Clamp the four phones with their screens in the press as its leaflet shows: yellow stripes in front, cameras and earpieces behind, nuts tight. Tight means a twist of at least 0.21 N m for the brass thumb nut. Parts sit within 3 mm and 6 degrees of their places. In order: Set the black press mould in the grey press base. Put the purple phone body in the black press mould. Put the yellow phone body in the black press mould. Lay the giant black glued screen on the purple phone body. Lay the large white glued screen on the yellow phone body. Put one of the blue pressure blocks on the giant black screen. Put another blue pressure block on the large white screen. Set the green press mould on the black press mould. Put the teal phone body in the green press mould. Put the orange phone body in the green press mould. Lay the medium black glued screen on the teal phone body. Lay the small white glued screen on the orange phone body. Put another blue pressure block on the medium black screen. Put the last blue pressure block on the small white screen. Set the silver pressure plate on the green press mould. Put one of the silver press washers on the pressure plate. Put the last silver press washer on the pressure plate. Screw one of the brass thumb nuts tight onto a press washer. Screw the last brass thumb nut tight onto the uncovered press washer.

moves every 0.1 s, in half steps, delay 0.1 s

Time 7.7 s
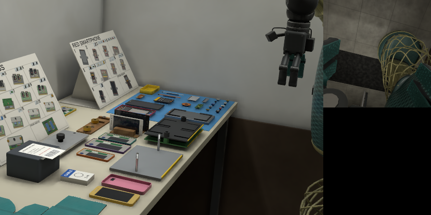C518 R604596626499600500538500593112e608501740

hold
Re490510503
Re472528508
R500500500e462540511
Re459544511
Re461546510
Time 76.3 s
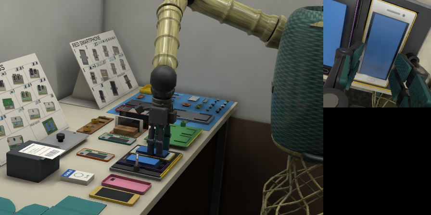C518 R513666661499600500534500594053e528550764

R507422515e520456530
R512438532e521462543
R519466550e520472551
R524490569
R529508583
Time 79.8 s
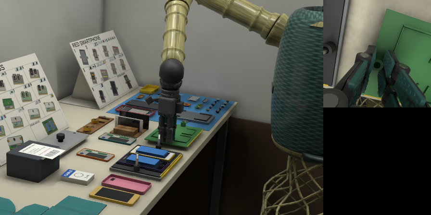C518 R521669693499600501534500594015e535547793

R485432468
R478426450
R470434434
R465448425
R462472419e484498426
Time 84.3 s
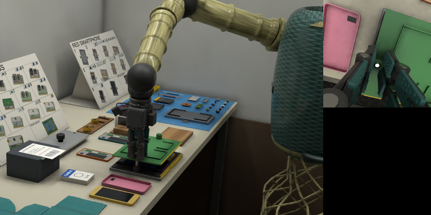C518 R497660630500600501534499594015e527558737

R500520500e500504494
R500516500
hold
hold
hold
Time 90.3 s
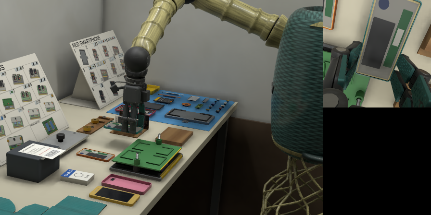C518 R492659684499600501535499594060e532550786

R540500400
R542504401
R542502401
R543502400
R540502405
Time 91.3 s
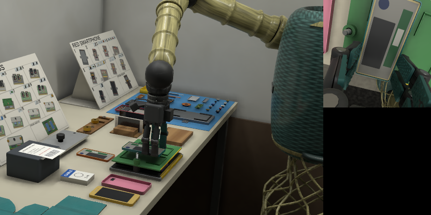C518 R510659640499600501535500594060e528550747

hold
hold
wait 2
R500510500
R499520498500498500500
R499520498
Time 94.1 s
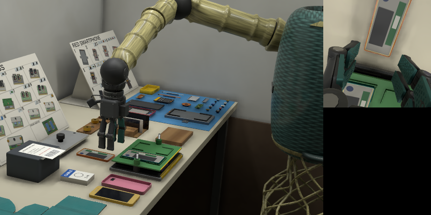C518 R474664658500600501536499593065e524563758

R490506503
hold
hold
hold
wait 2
R500514500
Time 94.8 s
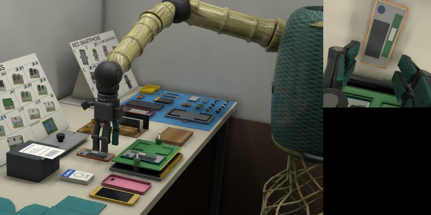C518 R471667660500600501537499593065e524565758

R502528499
R500530497
R499524498500502503500
R500518500
R503514500500500500500
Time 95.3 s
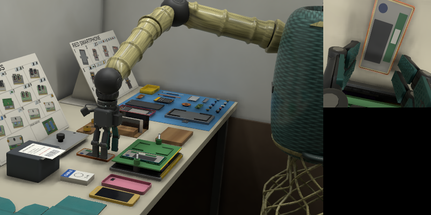C518 R471672659499600501537500593065e523569757

R500508500
Re502494496
hold
R502498499500500500484
hold
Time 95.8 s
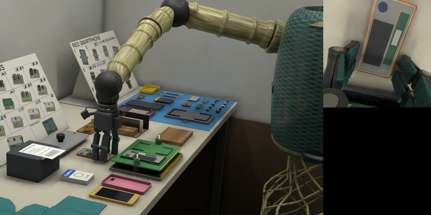C518 R471674659499600501537500593065e523569756

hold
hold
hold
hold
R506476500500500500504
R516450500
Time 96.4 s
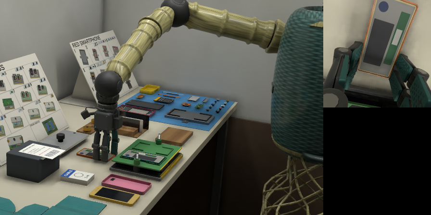C518 R471674659499600501537500593055e523569756

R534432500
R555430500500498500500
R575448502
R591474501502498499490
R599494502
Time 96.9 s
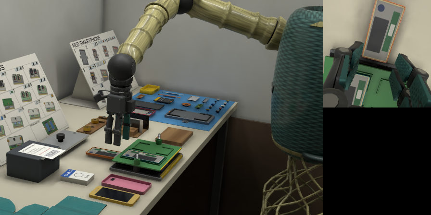C518 R483659659498600500536500593050e526556762

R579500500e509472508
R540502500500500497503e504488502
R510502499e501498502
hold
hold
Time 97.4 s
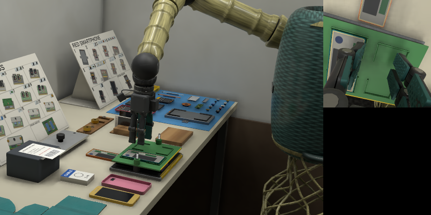C518 R498658659499600501536500593049e528550764

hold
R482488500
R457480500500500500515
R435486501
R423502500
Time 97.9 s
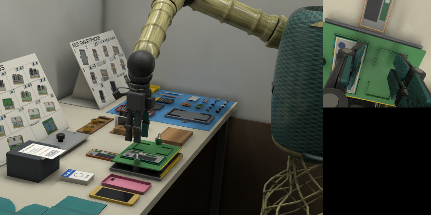C518 R494656659499600501536500593051e528551764

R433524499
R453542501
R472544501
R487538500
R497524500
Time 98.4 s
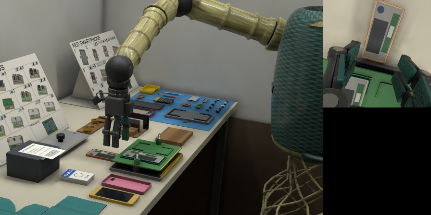C518 R479663660500600501536499593064e525560760

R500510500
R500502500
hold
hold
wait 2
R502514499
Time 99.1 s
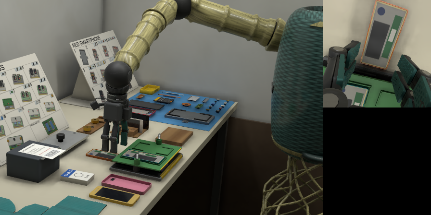C518 R478666660499600501536499593064e524562760

R502528499
R499532498
R500526500e498510494
R501520502e499504496
R500514500
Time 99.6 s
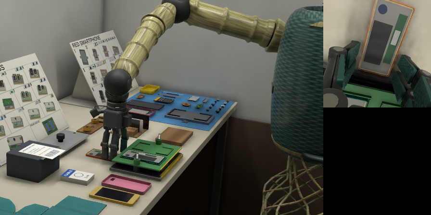C518 R478673659499600501536499593064e524566759

hold
hold
R502500499500498500485
hold
R500500500
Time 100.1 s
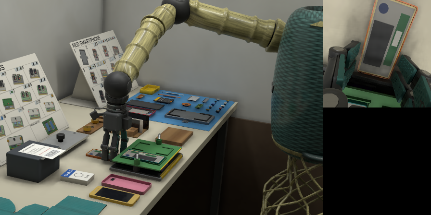C518 R478675659499600501535499594060e523566758

hold
hold
hold
R500474500
R503446500
R510426499
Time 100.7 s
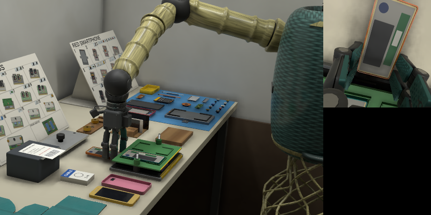C518 R478671659499600501535500594056e524565758

R520422502
R544444502500500500500
R569472501
R587494500e513464512
R597502499e514464507
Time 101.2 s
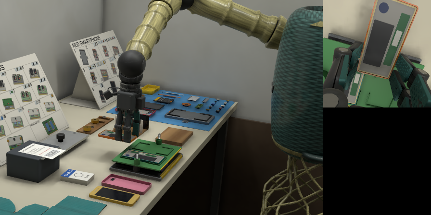C518 R490657660499600500535500594056e527554763

R602508499e511472504
R598510500e508478503
R575508502500498497500e507482502
R551506501e504488499
R528504499e502496499
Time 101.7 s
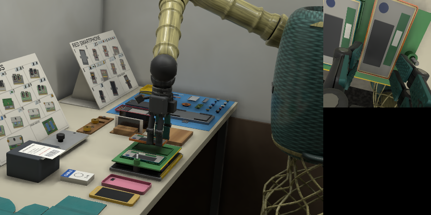C518 R514659660499600500534500594056e530545764

R513502500500500500500e502498499
hold
hold
hold
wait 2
R502510499
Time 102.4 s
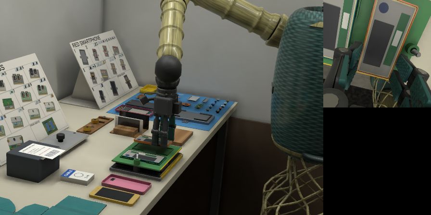C518 R517659660499600500534500594056e531545764

R502522499
R502522499
R502514499
R502510499
R500510500500498500510
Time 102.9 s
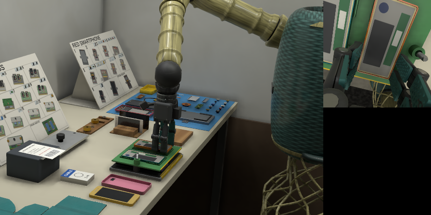C518 R517664659499600500534500594056e530547763

R498508501500498500505
hold
hold
hold
hold
R500472500
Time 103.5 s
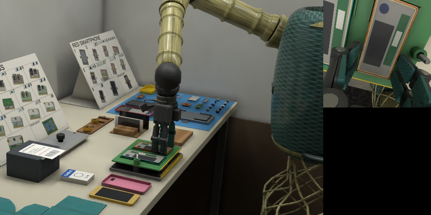C518 R517665659499600500533500594061e529548763

R500446503500500500479
R499432511
R495434525
R486454551500502500500
R481482577
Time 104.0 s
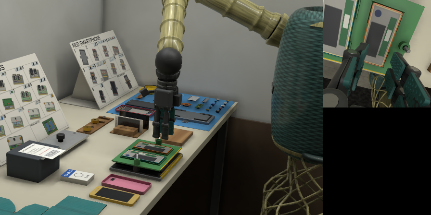C518 R517653661499600500533500594039e533541769

R477500593
R477506599e519496581
R477508599e522498581
R477508599
R475510600503502500500
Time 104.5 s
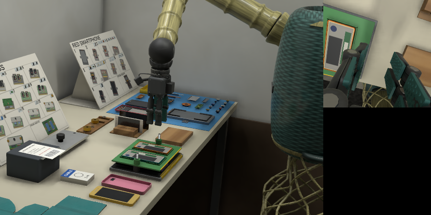C518 R510650687499600500534500594040e538540791

R474510602
R474508599
R477508599500502500500
R477508599
R477508593
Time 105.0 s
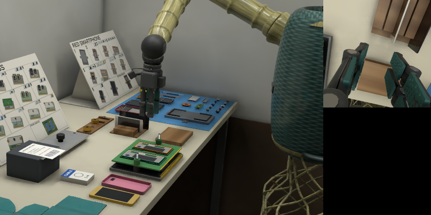C518 R504653715499600500536500593040e546543815

R482506574
R488504550
R494502526
R496500511
hold
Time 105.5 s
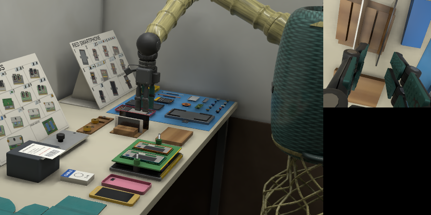C518 R500655733499600500536500593040e553546828

hold
hold
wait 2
R500514500500500500472
R500526500500498500500
R500526500
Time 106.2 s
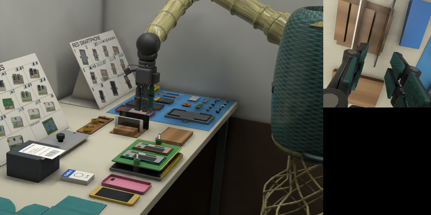C518 R499656734499600501536500593034e553546828

R498520501
R500516500
R502514499
R500508500
R500502500
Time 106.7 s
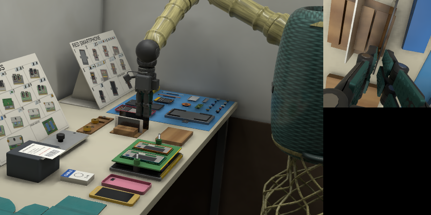C518 R499662734499600501535500594012e551549827

hold
R502500499500500500488
hold
hold
hold
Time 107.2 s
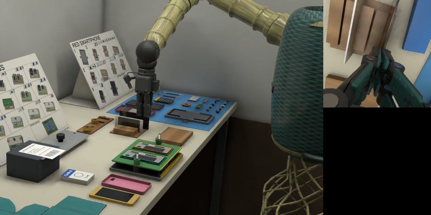C518 R499662734499600501535500594002e551549827

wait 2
R499470498
R500442497
R504424486498500501500
R505424469494500502500
R507442441490500503500
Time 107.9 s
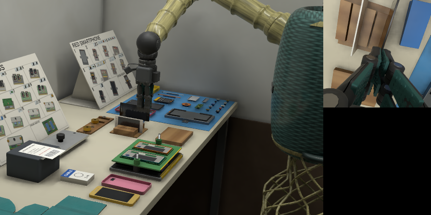C518 R500651733499600500535501594002e554544828

R511468414485500505500
R515492398481500506500
R515504392480500507500
R514510393480500507500
R515510392480500507500
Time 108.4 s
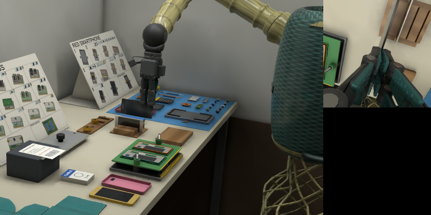C518 R503643710494599486535515593002e550542820

R517512391478500508500
R515512392478500508500
R517512393480500507500
R517512393480500507500
R515510392478500508500
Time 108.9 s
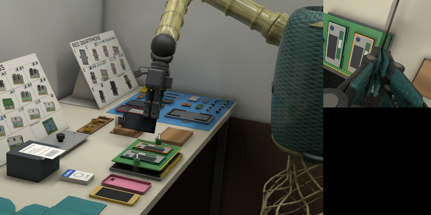C518 R507647680487594468533534588002e540545805

R515510392478498508500
R517512393480498507500
R515512398480500507500
R511508417484500506500
R509506443488500505500
